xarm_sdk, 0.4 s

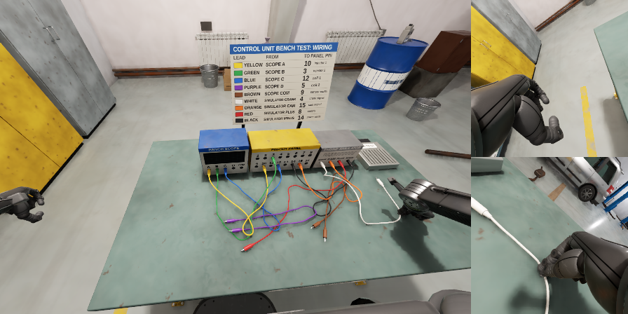R 355 -657 14, 4 -1 -100, -1 -100 1, 0, tips 13 36 106, 21 37 104, 7 40 106, -9 36 47, -18 35 43. L 379 489 187, 3 -4 -100, -87 -50 0, 14, tips 14 -21 91, 14 -58 91, 5 -36 62, -9 -34 56, -18 -33 50. Base. Head -5 46. Camera 131 -6 605, 69 -6 -72, -9 -100 0
right.set_servo_cartesian([355.1, -656.6, 13.8, 179.5, -2.5, -0.6])
right.set_gripper_position(0)
right.move_thumb(12.9, 35.5, 105.6)
right.move_index(20.8, 37.2, 103.9)
right.move_middle(6.8, 40.0, 106.3)
right.move_ring(-8.8, 35.6, 47.2)
right.move_little(-18.2, 34.6, 43.0)
left.set_servo_cartesian([379.4, 489.4, 187.4, -179.8, -3.0, -60.1])
left.set_gripper_position(143)
left.move_thumb(14.2, -21.2, 90.5)
left.move_index(14.1, -58.2, 91.1)
left.move_middle(5.1, -36.5, 62.1)
left.move_ring(-8.6, -33.5, 55.7)
left.move_little(-18.1, -33.0, 50.1)
base.move(0.0, 0.0, 0.0)
head.move(-5.0, 46.1)

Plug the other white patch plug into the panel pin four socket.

right.set_servo_cartesian([314.3, -625.0, 10.5, 179.9, -2.0, -1.6])
right.move_thumb(14.3, 55.9, 97.7)
right.move_index(17.5, 31.4, 101.3)
right.move_middle(3.5, 30.5, 101.1)
right.move_ring(-9.1, 35.9, 46.9)
right.move_little(-17.6, 33.8, 43.6)
left.set_servo_cartesian([379.4, 489.0, 187.7, -179.7, -2.8, -60.1])
left.move_thumb(14.3, -21.3, 90.5)
left.move_middle(5.2, -36.5, 62.2)
left.move_ring(-8.7, -33.4, 55.6)
left.move_little(-17.7, -33.1, 49.9)
base.move(0.0, 0.1, 0.0)
head.move(-4.9, 46.1)
